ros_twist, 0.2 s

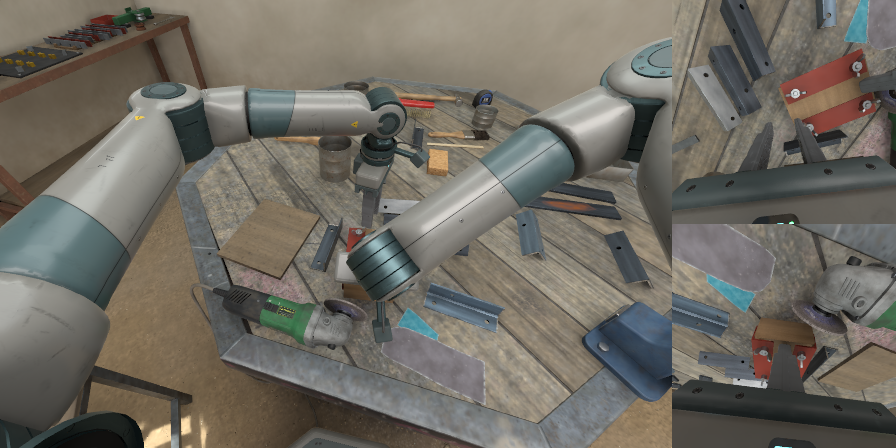R 474 12 76, 49 4 -87, -7 100 1, 0. L 637 33 89, 0 0 -100, -98 19 0, 40. Base. Head 11 47. Camera 132 16 598, 67 13 -73, 20 -98 0

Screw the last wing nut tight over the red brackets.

right_twist: {linear: {x: 0.000, y: -0.002, z: 0.000}, angular: {x: 0.00, y: 0.00, z: 0.00}}
right_gripper: {position: 0.000}
left_twist: {linear: {x: 0.000, y: 0.000, z: 0.000}, angular: {x: 0.00, y: 0.00, z: 0.00}}
left_gripper: {position: 0.040}
cmd_vel: {linear: {x: 0.000, y: 0.000}, angular: {z: 0.00}}
head: {pan: 0.00, tilt: 0.00}
